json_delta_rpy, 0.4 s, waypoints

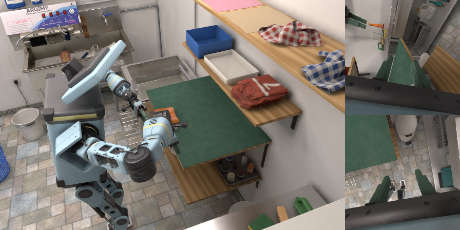R 409 -240 1095, 27 1 -96, 1 -100 -1, 56. L 337 112 996, 28 -89 -36, -6 36 -93, 42. Base. Camera 157 -1170 2092, 20 75 -64, 95 -30 -5

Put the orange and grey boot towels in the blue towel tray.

{"right": {"position": {"x": 0.0, "y": -0.1, "z": 0.4}}, "left": {"position": {"x": 5.5, "y": 9.1, "z": -10.6}, "rotation": {"roll": -9.9, "pitch": 4.4, "yaw": 17.3}}, "base": {"forward": 0.0, "left": 0.1, "turn_left": 0.0}}
